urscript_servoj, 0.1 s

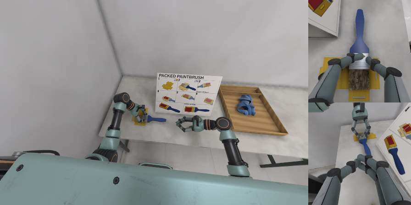R joints -9 19 106 79 -80 13, 406 -122 94, 14 87 -47, 99 -16 0, 0, tips 0 -6 145, 12 2 146, -12 2 146. L joints 9 -1 94 30 -102 5, 463 110 30, -1 -51 -86, -100 3 -1, 21, tips 0 23 145, 12 1 140, -12 -30 146. Torso joints 753. Base. Camera 125 7 704, 58 6 -82, 10 -99 0
servoj([-0.1507, 0.3378, 1.8460, 1.3822, -1.3998, 0.2187]) # right
rq_move(255) # right
set_thumb([0.000, -0.006, 0.145]) # right
set_index([0.012, 0.002, 0.146]) # right
set_middle([-0.012, 0.002, 0.146]) # right
servoj([0.1574, -0.0211, 1.6381, 0.5312, -1.7751, 0.0838]) # left
rq_move(213) # left
set_thumb([0.000, 0.023, 0.145]) # left
set_index([0.012, 0.001, 0.140]) # left
set_middle([-0.012, -0.030, 0.146]) # left
set_torso([0.753])
set_base([0.000, 0.000, 0.0000])

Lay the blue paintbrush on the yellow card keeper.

set_thumb([0.000, -0.006, 0.144]) # right
servoj([0.1558, -0.0213, 1.6375, 0.5310, -1.7715, 0.0819]) # left
rq_move(242) # left
set_index([0.012, 0.000, 0.140]) # left
set_middle([-0.012, -0.029, 0.146]) # left
